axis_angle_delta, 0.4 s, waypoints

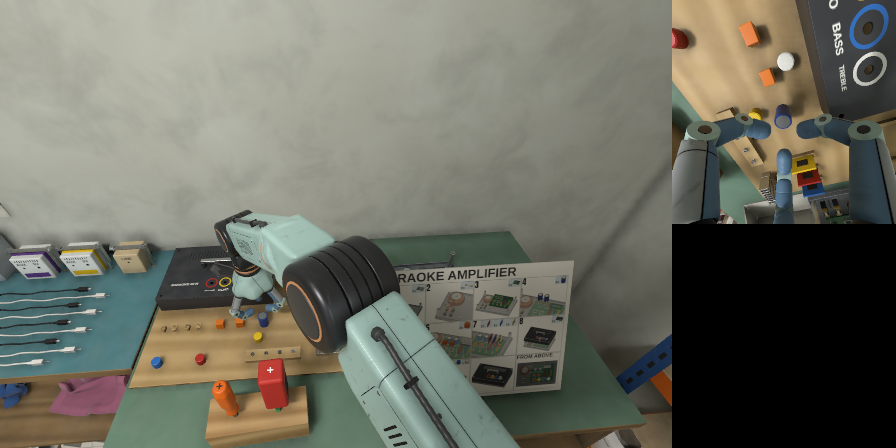R 531 388 76, 0 -1 -100, 69 -72 1, 32, tips 0 -24 132, 21 12 132, -20 12 132. Base. Camera 55 208 762, 75 -1 -66, -2 -100 0

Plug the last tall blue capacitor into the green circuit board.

position: -0.2 -0.1 -3.6; rotation: 0.98 -0.21 -0.05 0.1; thumb: 0.0 0.0 0.0; index: 0.0 0.0 0.0; middle: 0.0 0.0 0.0
base: 0.0 0.0 0.0
